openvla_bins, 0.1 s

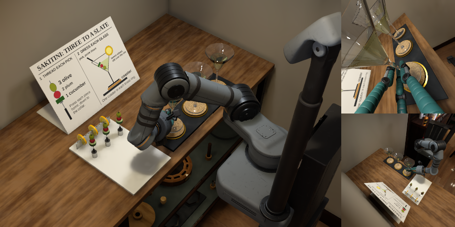R 6 4 1759, 34 -23 91, 92 30 -26, 15. Camera 1369, 1 -69 -73

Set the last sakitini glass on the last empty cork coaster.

128 130 130 128 128 128 20
